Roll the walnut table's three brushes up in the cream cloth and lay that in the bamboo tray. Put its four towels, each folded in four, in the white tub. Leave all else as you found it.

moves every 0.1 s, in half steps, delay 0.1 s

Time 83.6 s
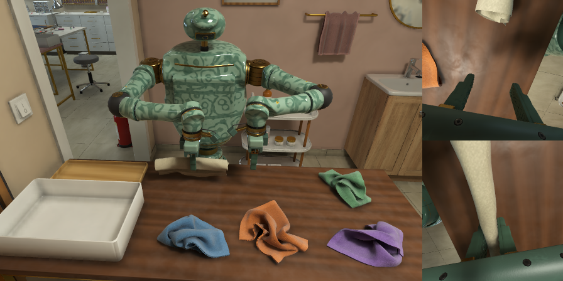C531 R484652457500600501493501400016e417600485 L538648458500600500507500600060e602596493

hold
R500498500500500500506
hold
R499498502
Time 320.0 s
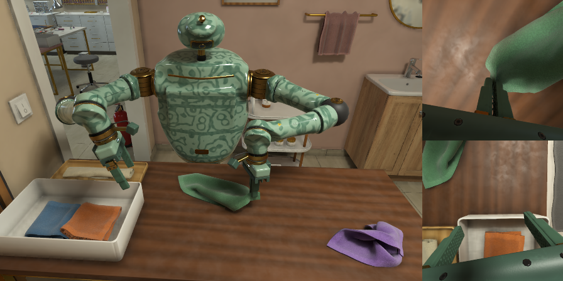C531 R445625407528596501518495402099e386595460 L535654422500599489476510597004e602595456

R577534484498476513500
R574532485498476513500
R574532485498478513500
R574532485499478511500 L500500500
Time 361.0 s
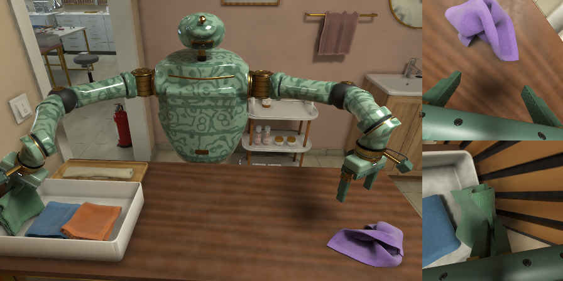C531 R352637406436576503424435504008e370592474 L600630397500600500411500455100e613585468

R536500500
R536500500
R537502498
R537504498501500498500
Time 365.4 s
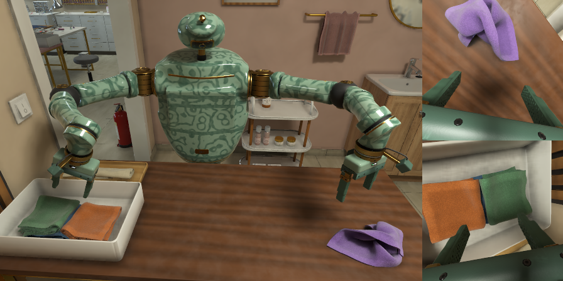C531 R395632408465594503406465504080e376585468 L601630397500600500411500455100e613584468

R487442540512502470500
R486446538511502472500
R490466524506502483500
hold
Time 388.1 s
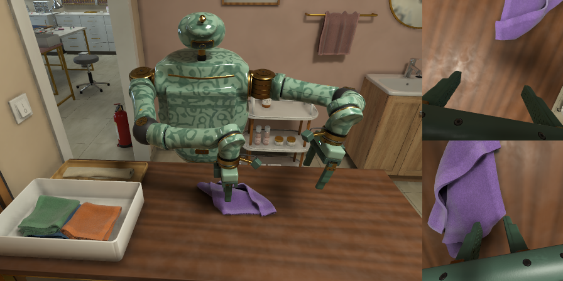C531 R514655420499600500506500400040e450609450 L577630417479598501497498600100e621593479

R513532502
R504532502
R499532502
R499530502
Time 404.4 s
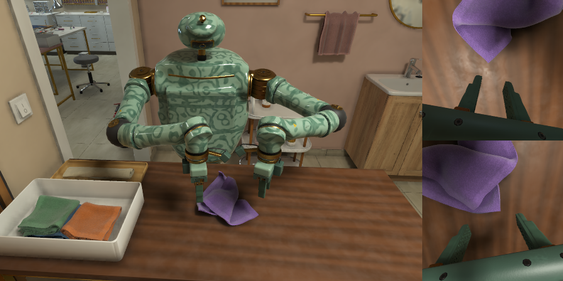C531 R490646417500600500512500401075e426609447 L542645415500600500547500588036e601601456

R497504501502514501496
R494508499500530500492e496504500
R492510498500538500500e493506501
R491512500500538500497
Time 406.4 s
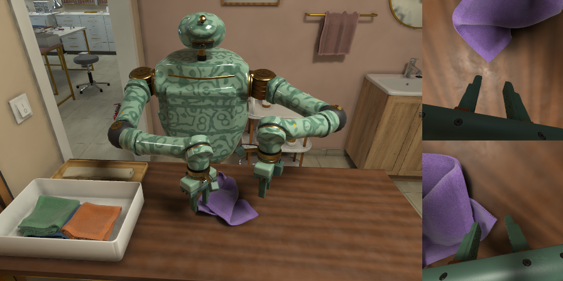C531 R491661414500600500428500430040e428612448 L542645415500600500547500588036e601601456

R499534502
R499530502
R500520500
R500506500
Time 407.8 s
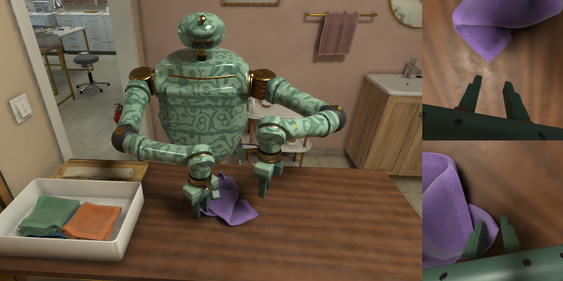C531 R492667415500600500428500431019e428616449 L542645415500600500547500588036e601601456

R504498506500500500493
R503498504
R503498504500500500495
R504500504
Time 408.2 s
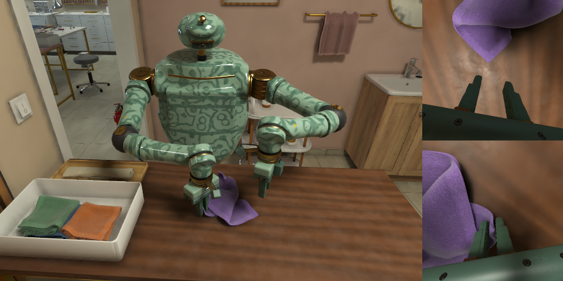C531 R493667416500600500428500431005e429616449 L542645415500600500547500588036e601601456

R504500504500500500497
hold
hold
hold
R497498501497496487500 L491512500500516500500
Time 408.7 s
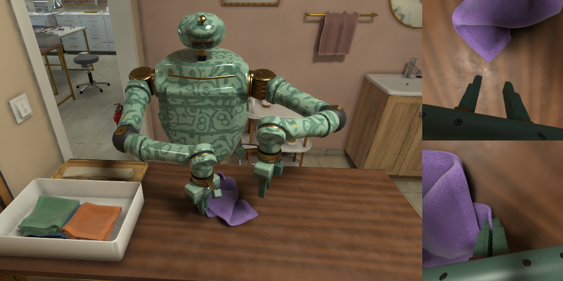C531 R493667416500600500428500431003e429616449 L542645415500600500547500588036e601601456

R497496501496492476500 L482524500500530500500
R496496500497492470500 L476528499500536500500
R496496500497490470500 L478528500500536500500
R496496500494490471500 L479528498499536502500
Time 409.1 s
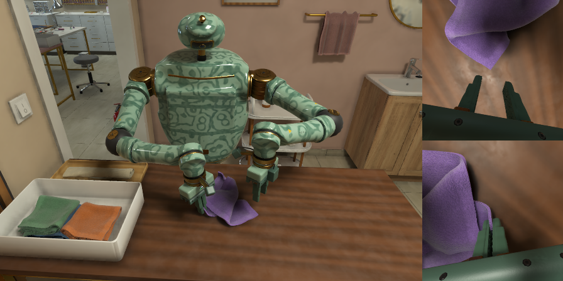C531 R493666416519598499434512426003e419622452 L537651415500600500567500574036e597606455

R496496500494492471500 L479528498499536502500
R496496503496492471500 L478528500500536500500
R496496503495492473500 L479528501498534499500
R497496501497494483500 L487530500498522499500
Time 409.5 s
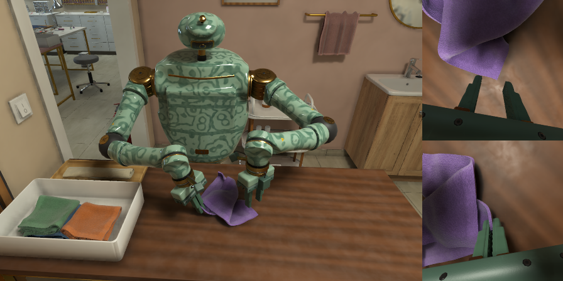C531 R492666416539592497442522422003e411629458 L533657415500600500584500554036e593612453

L496534500
R500500500501500498500 L502538501
L502538501
L499532502
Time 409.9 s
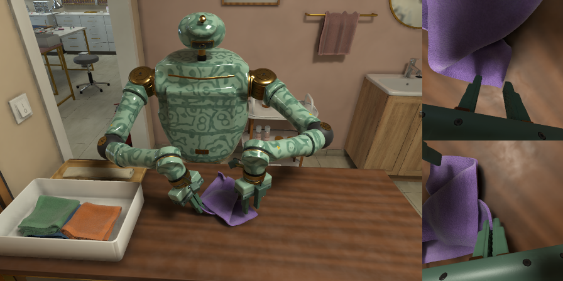C531 R492666416542591498444524421003e410630458 L532665414500600500586500551036e592617455

L499526502
L501514503
hold
L500502500
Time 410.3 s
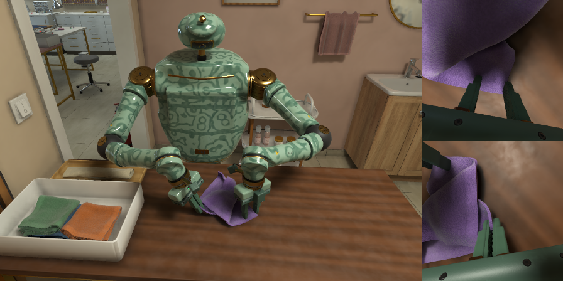C531 R492666416542591498444524421003e410630458 L532669415500600500586500551036e592619455

L500502500
L500500500500500500494
hold
L498500499500500500494
hold
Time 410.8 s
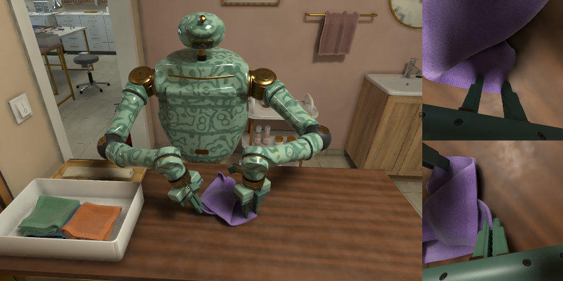C531 R492666416542591498444524421003e410630458 L532669414500600500586500551024e592619455

L498500499500500500494
L496500498
L496502498500500500494
hold
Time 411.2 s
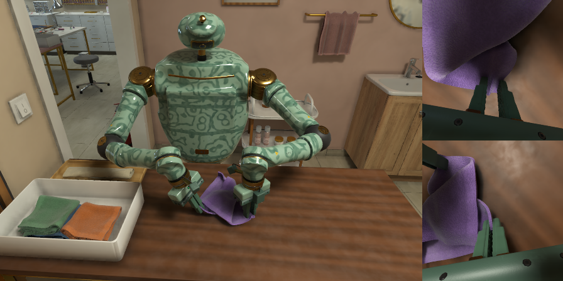C531 R492666416542591498444524421003e410630458 L531669414500600500586500551012e591619455

L497500501500500500496
L496500500
L496502500500500500497
hold
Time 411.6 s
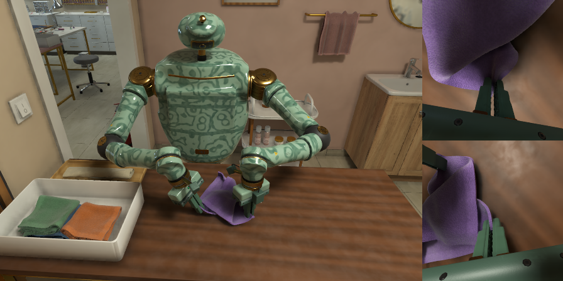C531 R492666416542591498444524421003e410630458 L531669414500600500586500551004e591619455

L498500499
hold
hold
hold
R498478499497498501500 L498482499497498501500
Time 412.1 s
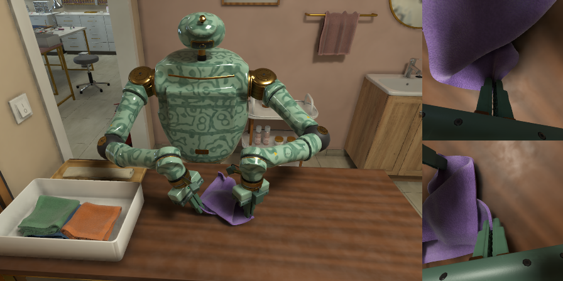C531 R492666416542591498444524421003e410630458 L531669413500600500586500551004e591619454

R495458497495496502500 L497462496496494500500
R487448491492490503500 L494450490496484500500
R479448483489486504500 L491448482495476502500
R475446479487484505500e491474491 L491446478495472502500e491472487
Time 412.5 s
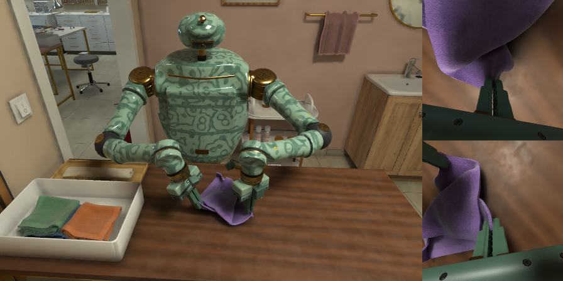C531 R490657415541591495447519417003e408624456 L530661412500600497582502558004e591613452

R475446479487482505500 L491444478495470502500
R477442480487482505500 L490442479495470502500
R477440480487484505500 L490442479495472502500
R474440480487484505500 L491440478494472504500
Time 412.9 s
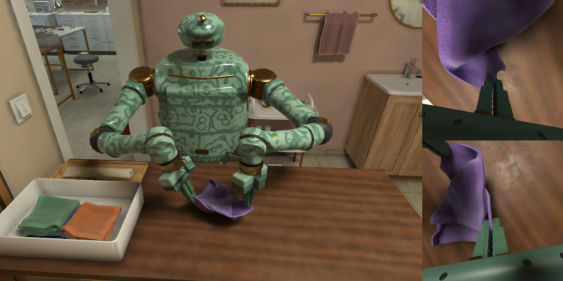C531 R485645410539592491457509410003e406617454 L528649407500600493567506574004e588606449

R474438480488484505500 L491438478494472504500
R477434480488484505500 L490436479494472504500
R475432479488484505500 L492434480494472504500
R475430479488484505500 L493432479494470504500
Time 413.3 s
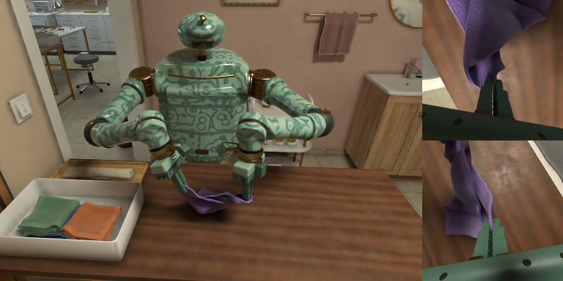C531 R479632405537592487468500405003e405608452 L526636402499599488551511586004e586596446

R475428479487484505500 L491430478496470504500
R477428480487484505500 L490428479496472504500
R474426480488484505500e504458493 L490426479494472504500
R476424481488484507500 L490424479494472504500
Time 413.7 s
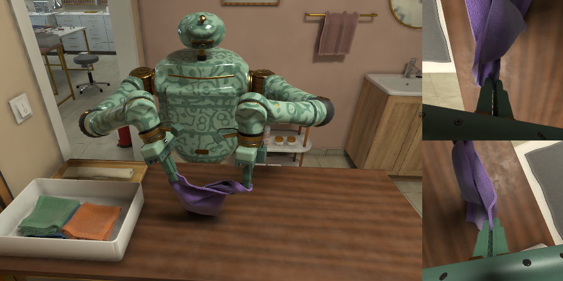C531 R474617400536592483480490403003e405598450 L524621397499599485531515594004e582585445

R477422480488484507500 L491422478495472506500
R477418480488484507500 L493420479495472506500
R476422481488486505500 L494424481493474505500
R486450488491490505500 L494450490496484504500
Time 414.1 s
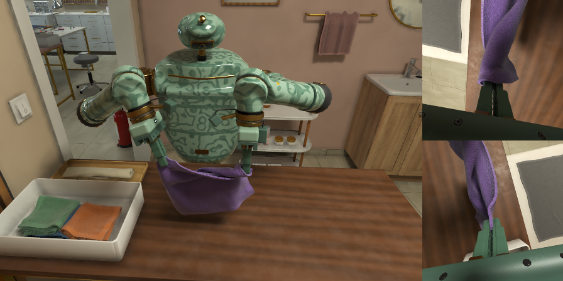C531 R469600396533592480492481402003e406587449 L522604393499598481510520598004e577573445

R495482497496496503500
hold
hold
hold
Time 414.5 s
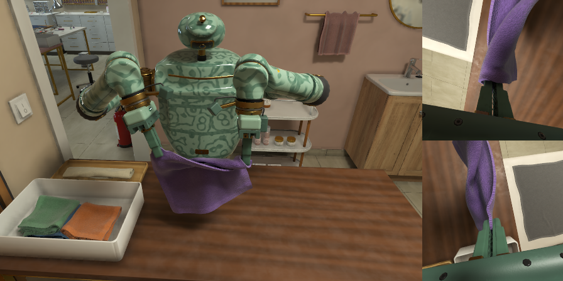C531 R468596395533592478495479402003e407586449 L522600392498598479506521598004e576572445

hold
hold
hold
hold
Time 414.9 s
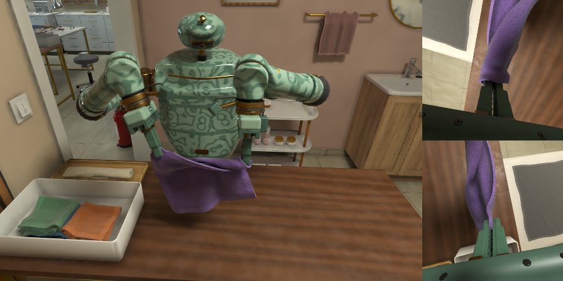C531 R468596395533592478495479402003e407586449 L522600392498598479506521598004e576572445

hold
hold
hold
hold
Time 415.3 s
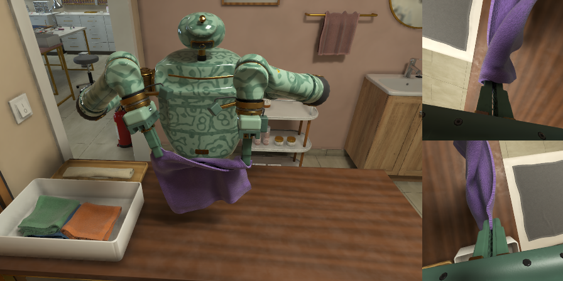C531 R468596395533592478495479402003e407586449 L522600392498598479506521598004e576572445

hold
R498500499 L500500500
R496504494502500501500 L501506494501498498500
R495510487 L504510487
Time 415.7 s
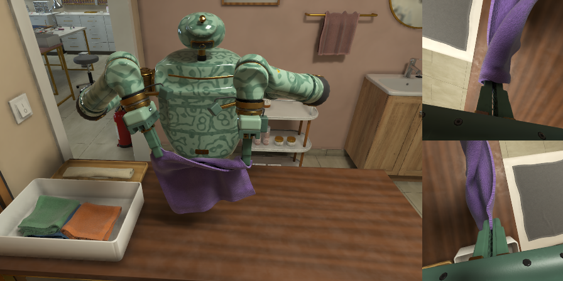C531 R468596394533592479495479402003e407586449 L522600391498598479506521598004e576572445

R493514483503500499500 L504514482503500499500
R493514483503500499500 L504514482
R493514483502500501500 L506512483503500499500
R494514486502500501500 L505510485503498499500
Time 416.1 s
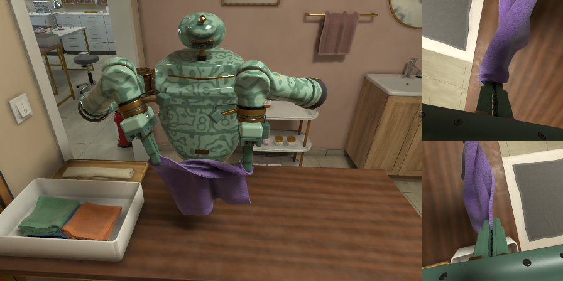C531 R467599391534592481495482402003e409587448 L522603388499598481506519598004e574574443

R495508491 L505506489
L502502496
hold
hold
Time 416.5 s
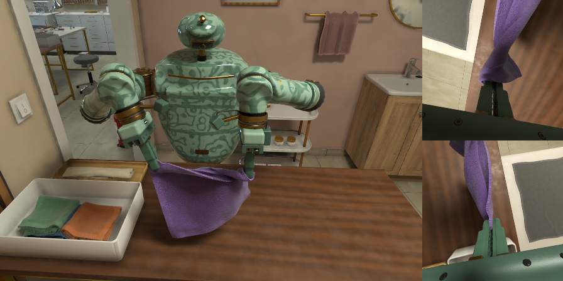C531 R466600389534592482495482402003e410588448 L523605386499598482505518598004e573575443

hold
hold
hold
hold
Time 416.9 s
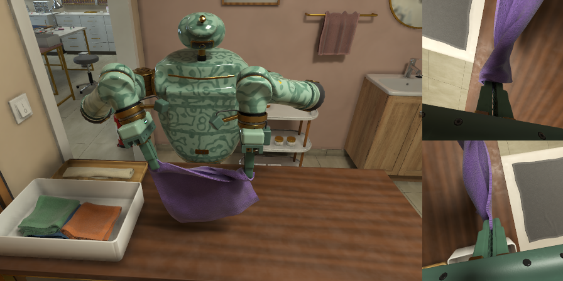C531 R466600389534592482495482402003e410588448 L523605386499598482505518598004e573575443

hold
hold
R499500502 L499496502499512497500
R502502501 L495494502498526495500
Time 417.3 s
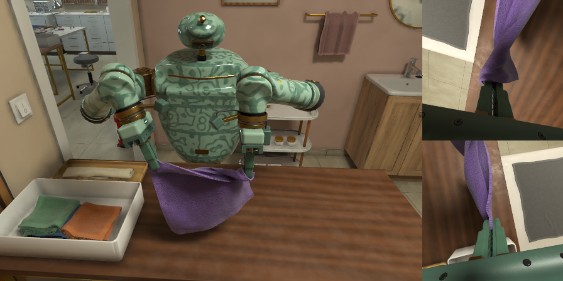C531 R466600389534592481495482402003e410588448 L523605386499598482506518598004e573575443

R502504501 L492494503498530495500
R502504501 L492496503498530495500
R504502502 L490496502498532495500
R504502502 L490494502496532494500
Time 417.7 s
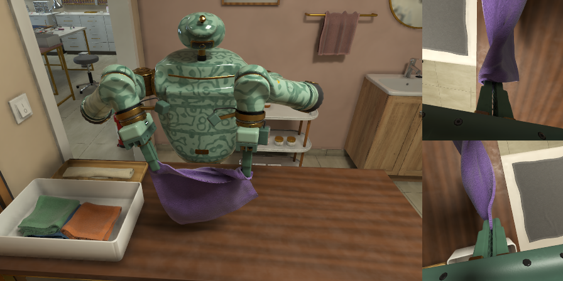C531 R466601388533592481495482402003e410588448 L521604386499598482525518595004e572576442

L495496502497534492500e493514496
R501500503 L499498502499536493500
L499500502499536493500
L499498502499536493500
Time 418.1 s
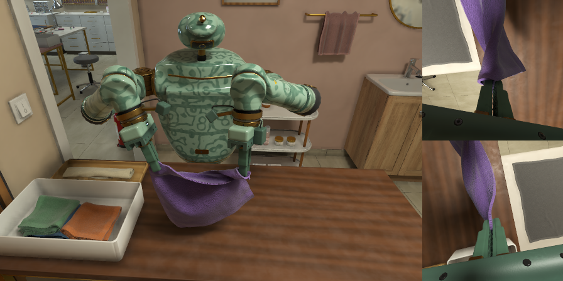C531 R467602389533592481495482402003e410589448 L520604386499598481552517584004e570579441

R501500503 L499498502499536493500
L499498502499536493500
L499498502499536493500
L499498502499536493500
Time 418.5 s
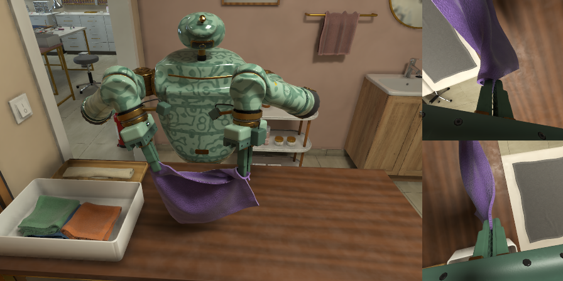C531 R467602389533592481495482402003e410589448 L520604386499598480573514567004e569580441

R499500502 L501500503499534493500
L501500503499534493500
L500498500499536493500
L500498500499536493500
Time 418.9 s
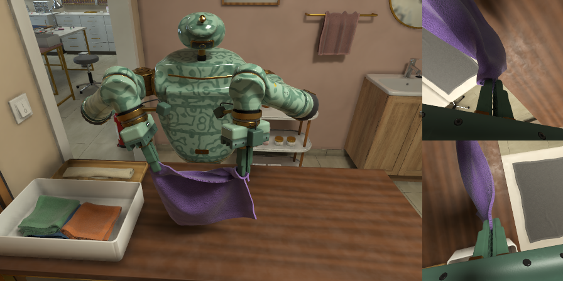C531 R467602389533592481495482402003e410589448 L520604386499598480587511548004e569582441

L499500502499536493500e502502501
R500500500 L499498502499536493500
L499498502499536493500
L499498502499536493500e500504500
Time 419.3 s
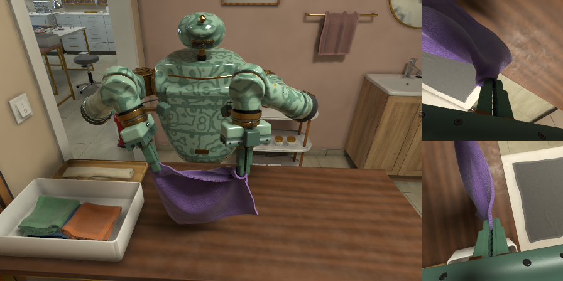C531 R467602389533592481495482402003e410589448 L520604386499598480598505520004e568583440

R501500503 L499500502497536492500e505500503
L502498501499532493500
L501498503500520496500
hold
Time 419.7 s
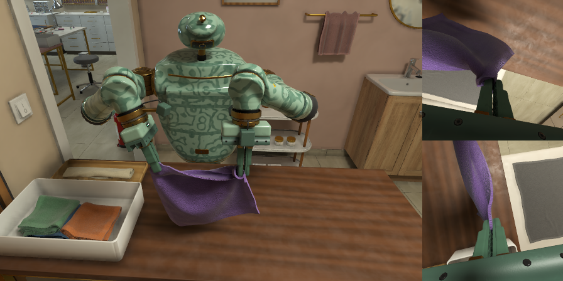C531 R467602389533592481495482402003e410589448 L520604386499598479600500496004e568583440

L500500500500502500500
hold
R499498502
hold
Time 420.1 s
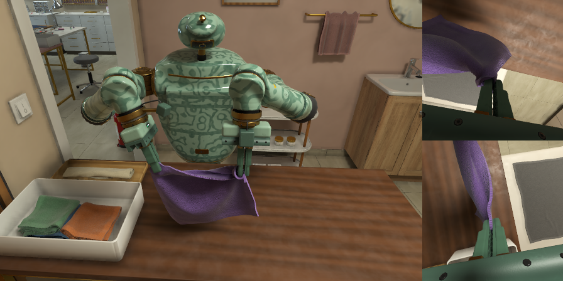C531 R467603389533592481495482402003e410589448 L520604386499598480600500495004e568583440

hold
hold
hold
hold
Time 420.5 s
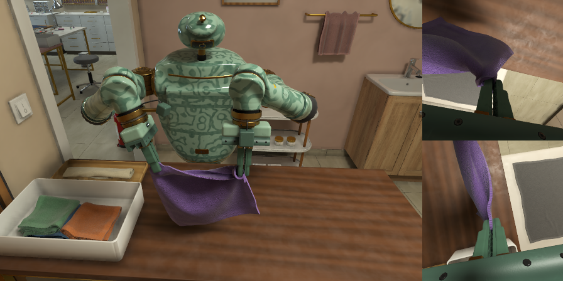C531 R467603389533592481495482402003e410589448 L520604386499598479600500495004e568583440

hold
R500502504 L500502504
R501520516501500503500 L501526516503500499500
R502536532 L502548532507500499500
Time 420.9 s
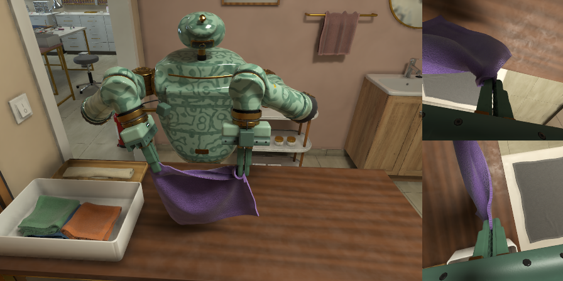C531 R467603389533593481495482402003e409590448 L520605386499598480600500495004e569585441

R503534548503500504500e471532510 L506544547507502499500
R504524560504500504500 L507526559507502499500
R505518567505500507500 L506520570
R505520572507500508500 L504520573506500501500
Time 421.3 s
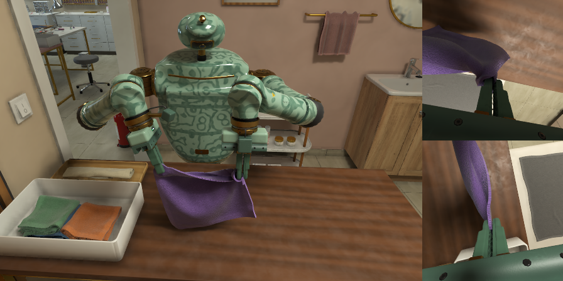C531 R468610399530594483495483402003e402595451 L520613396499599484600500494004e578588443

R505526576507500508500 L505526576507500499500
R505532580507500508500 L506532579507500499500
R505538585507500508500 L506540583507502499500
R507544586507500508500e479514512 L508546584
